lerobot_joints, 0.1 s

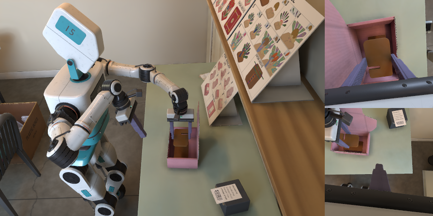R joints 124 59 -87 123 -77 98 65, 409 -233 301, 38 0 -93, 0 -100 0, 0. L joints 89 -6 -82 48 -96 96 -34, 552 -36 112, 0 0 -100, -100 -5 0, 74. Torso joints 370. Base. Camera 671 -1124 1171, -15 77 -62, 99 14 -6
{"right_j1.pos": 124.2, "right_j2.pos": 58.6, "right_j3.pos": -86.9, "right_j4.pos": 122.7, "right_j5.pos": -77.3, "right_j6.pos": 97.7, "right_j7.pos": 65.1, "right_grip.pos": 0, "left_j1.pos": 89.2, "left_j2.pos": -5.7, "left_j3.pos": -81.7, "left_j4.pos": 47.8, "left_j5.pos": -96.3, "left_j6.pos": 95.6, "left_j7.pos": -33.7, "left_grip.pos": 58, "t1.pos": 370.0, "forward.pos": 0.0, "left.pos": 0.0, "turn_left.pos": 0.0}

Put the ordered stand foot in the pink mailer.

{"right_j1.pos": 124.2, "right_j2.pos": 58.6, "right_j3.pos": -86.9, "right_j4.pos": 122.7, "right_j5.pos": -77.3, "right_j6.pos": 97.7, "right_j7.pos": 65.1, "right_grip.pos": 1, "left_j1.pos": 89.2, "left_j2.pos": -5.6, "left_j3.pos": -81.7, "left_j4.pos": 48.0, "left_j5.pos": -96.3, "left_j6.pos": 95.6, "left_j7.pos": -33.6, "left_grip.pos": 46, "t1.pos": 370.0, "forward.pos": 0.0, "left.pos": 0.0, "turn_left.pos": 0.0}
